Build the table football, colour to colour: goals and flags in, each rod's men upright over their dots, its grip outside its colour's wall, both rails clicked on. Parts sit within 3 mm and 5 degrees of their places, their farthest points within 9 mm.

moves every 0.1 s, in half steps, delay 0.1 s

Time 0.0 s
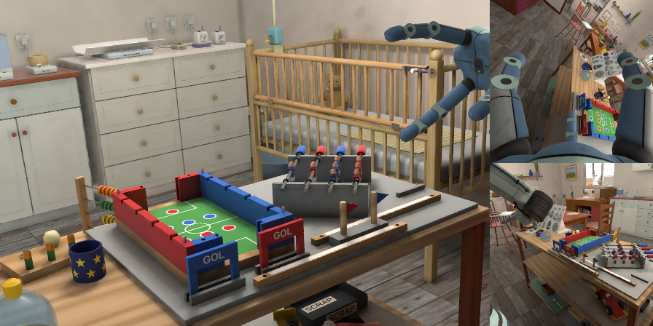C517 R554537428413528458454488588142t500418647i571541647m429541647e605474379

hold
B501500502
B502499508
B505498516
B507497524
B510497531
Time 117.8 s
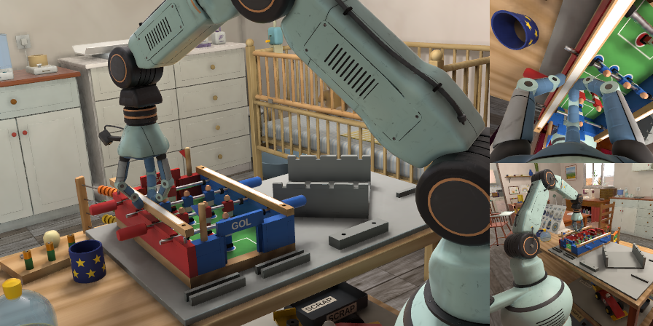C517 R449596507496600497585505552009t500482645i506508641m495508641e512500455

R499520498
R498512501
R500504500
R500504500
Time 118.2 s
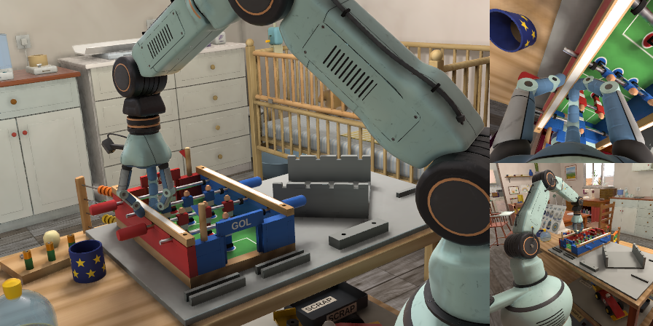C517 R449599507495600497585505552009t500482645i506508641m495508641e511501456

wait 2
R500502500t500511495i491493494m508492494
R502500499t500501500i499500500m501500500
Rt500498500i502501500m498501500
R500498500t500496500i503502500m497502500
R500486500501500497500
R497474499502498496500
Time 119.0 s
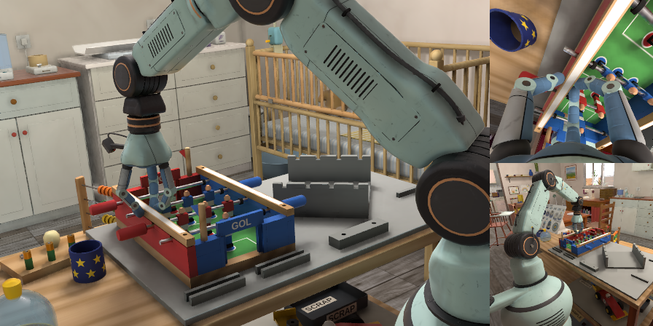C517 R449598507496600497586505552015t500479645i508510642m492510642e511501455

R495472498502498496500t500501500i504501501m495501501
R497478499503498494500t500499501i508501503m491501503
R498486501502498496500i509501504m490501504
Rt500498501i508501504
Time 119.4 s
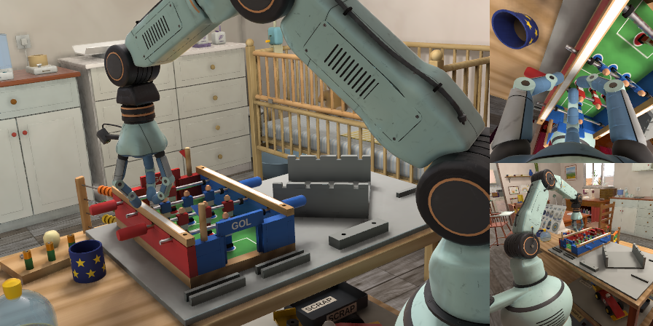C517 R448593507499600499585501553022t500478646i514511643m486511644e511500454

Ri505501502m495501502
Rt500499500i503501501
Rt500505500i497498500m502498501
Rt500505500
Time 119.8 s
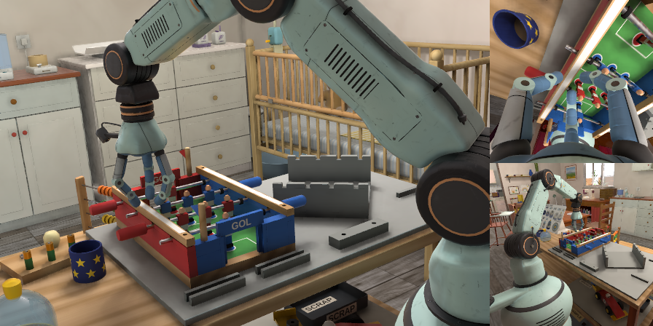C517 R448593507499600500585501553030t500477646i520512646m480512646e511500454

Rm504498500
Rt500505500i496498500m505497500
Rt500505500i497498500
Rt500505500i497498500m504497500
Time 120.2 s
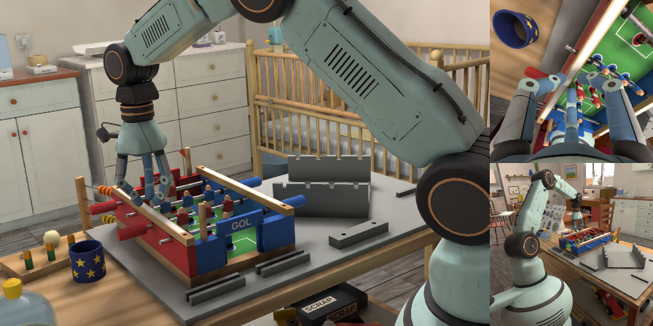C517 R448593507499600500585501553019t500483647i516509646m485509647e511500454

Rt500505500i496497500m505497500
Rt500505500m505497500
Rt500505500i496498500m505497500
Rt500505500i496498500m505497500
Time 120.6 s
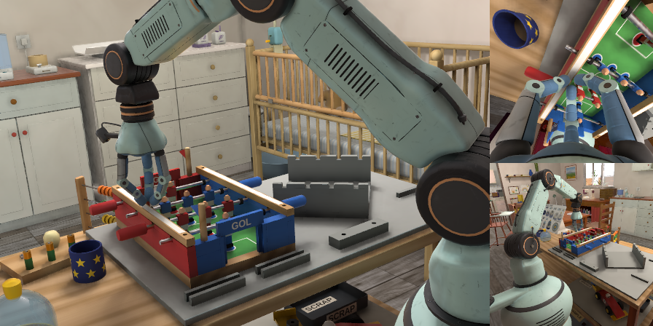C517 R448593507499600500585501553008t500489647i512507646m490506647e511500454

Rt500505500i496498500m505497500
Rt500505500i496497500m505497500
R499502498i496497500
R499508498i495497500
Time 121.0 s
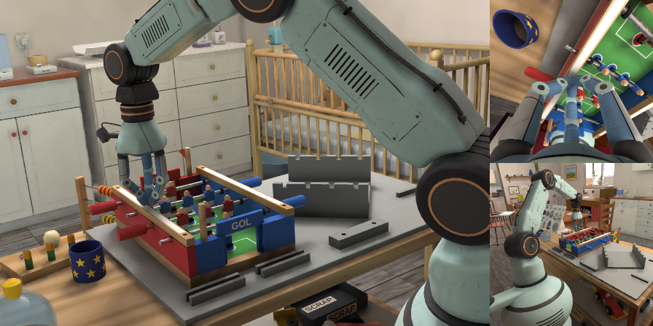C517 R448593507499600500585501553000t500493648i508505647m493504648e511500454

R497514499t500505497i495497497m507496496
R498520501t500505497m506496496
R500522500i496498497
R500528500t500506497i494497497m507496496
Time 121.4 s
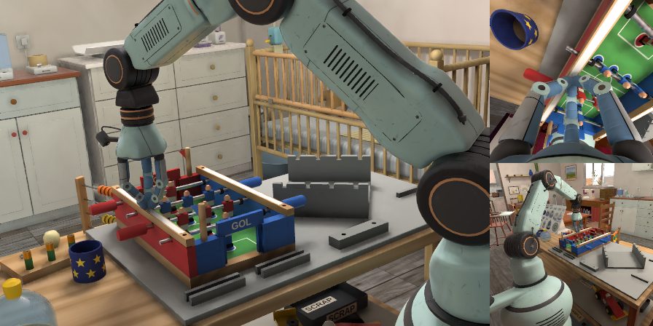C517 R448595507499600500585501553000t500493647i507504647m494504647e511501454

R498532501t500514493i484491490m517490489
R498532501t500522486i474485480m527484479
R498532501t500526483i470483474m531481473
hold
Ri472483475m530481474
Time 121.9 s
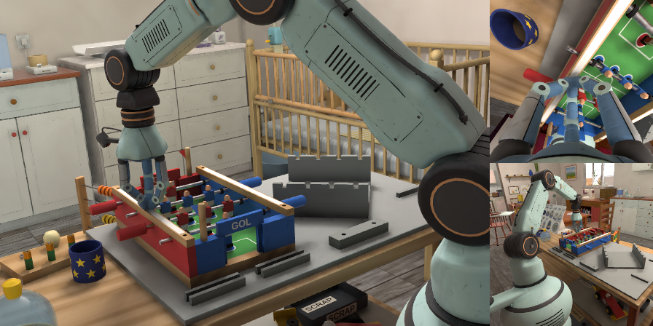C517 R448595506498600500585501553000t500496646i506504646m495505646e510501454

R499526503t500523484i472483476m529481475
R498502501501500497500t500513490i482489485m519487484
R501474497502496496500t500491499i503501497m497500497
R505444493510478494500t500477500i518510500m481510500
R514430488519456489500t500479501i520512501m479511501
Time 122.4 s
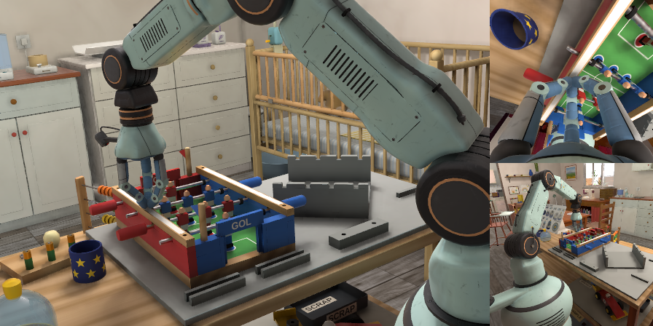C517 R448592506500600501583499556000t500491645i507504644m494504645e512498452

R519444485525438479500t500483501
R523460484528424473500i508505501
R524474482526420465500
R524482482526422460500m499501500
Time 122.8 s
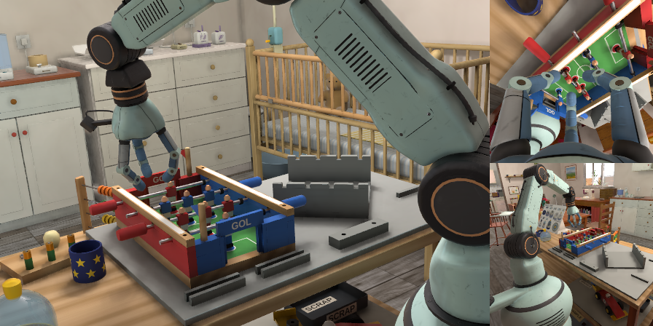C517 R453580503510597523545475586043t500471646i525515646m474514647e516492442

R521492484523432459500
R520498486519442460500
R516504488512452464500
R513506490508462470500
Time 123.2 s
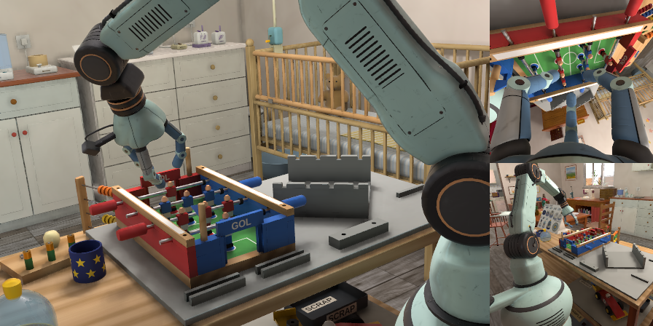C517 R457579501519588544495456590044t500470646i525515646m474515647e517491436

R508506493507478480500
R505508497505486488500
hold
R502502499501498497500
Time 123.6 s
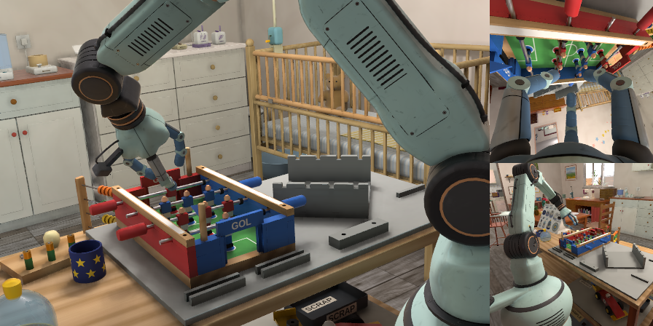C517 R460580500523581553469454583044t500470646i525515646m474515647e516491434

R500500500
hold
hold
hold
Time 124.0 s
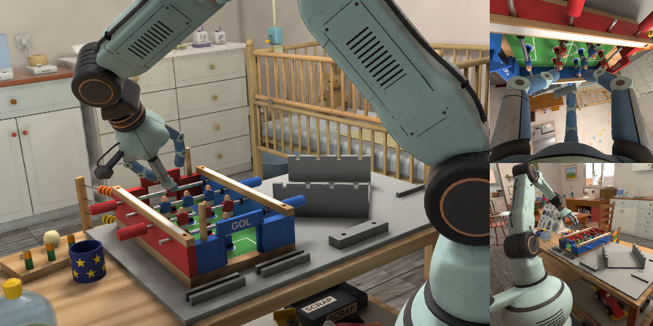C517 R460580500524581554468454583044t500470646i525515646m474515647e516491434

hold
hold
hold
hold
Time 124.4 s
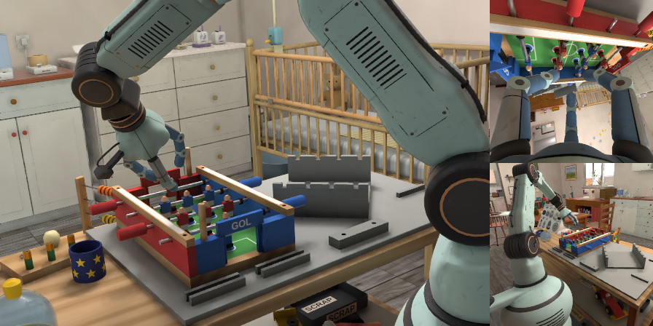C517 R460580500524581554468454583044t500470646i525515646m474515647e516491434

hold
hold
hold
hold
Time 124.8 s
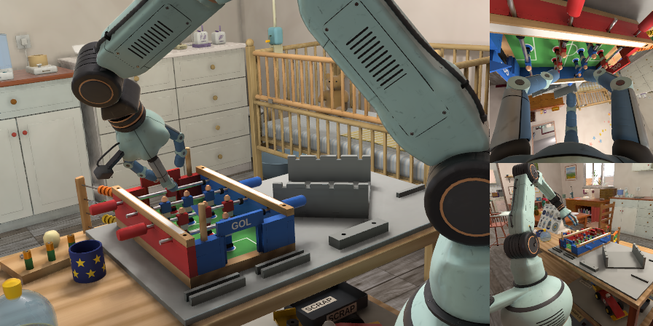C517 R460580500524581554468454583044t500470646i525515646m474515647e516491434

done
